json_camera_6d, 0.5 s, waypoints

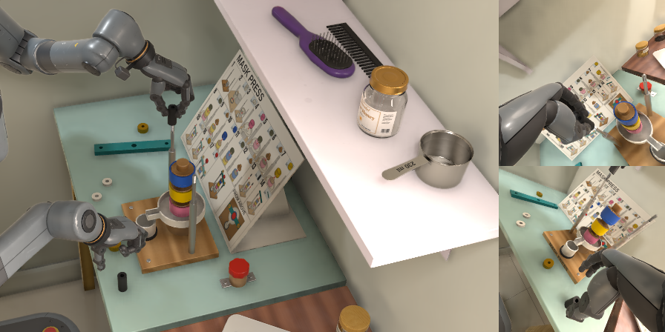R -280 187 1629, -8 72 68, 72 -44 54, 69, tips 16 4 124, 27 89 125, 6 89 125, -13 40 67. L -168 -122 1665, -5 75 66, -99 7 -15, 11, tips 17 -32 123, 25 -60 125, 6 -59 124, -14 -43 56. Base. Camera 1350, 8 -73 -68
{"right": {"position": [-0.280, 0.187, 1.629], "rotation": [-0.692, -0.533, 0.487, 0.718, -0.437, 0.542], "gripper": 0.069, "thumb": [0.016, 0.004, 0.124], "index": [0.027, 0.089, 0.125], "middle": [0.006, 0.089, 0.125], "ring": [-0.013, 0.040, 0.067]}, "left": {"position": [-0.168, -0.122, 1.665], "rotation": [0.160, 0.661, -0.733, -0.986, 0.072, -0.151], "gripper": 0.011, "thumb": [0.017, -0.032, 0.123], "index": [0.025, -0.060, 0.125], "middle": [0.006, -0.059, 0.124], "ring": [-0.014, -0.043, 0.056]}, "base": [0.000, 0.000, 0.000]}

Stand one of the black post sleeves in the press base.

{"right": {"position": [-0.280, 0.187, 1.629], "rotation": [-0.692, -0.533, 0.487, 0.718, -0.437, 0.542], "gripper": 0.069, "thumb": [0.016, 0.004, 0.124], "index": [0.028, 0.088, 0.125], "middle": [0.006, 0.089, 0.125], "ring": [-0.013, 0.041, 0.066]}, "left": {"position": [-0.169, -0.116, 1.671], "rotation": [0.160, 0.661, -0.733, -0.986, 0.073, -0.150], "gripper": 0.000, "thumb": [0.019, -0.044, 0.120], "index": [0.024, -0.051, 0.122], "middle": [0.006, -0.055, 0.123], "ring": [-0.014, -0.043, 0.056]}, "base": [0.000, 0.000, 0.000]}
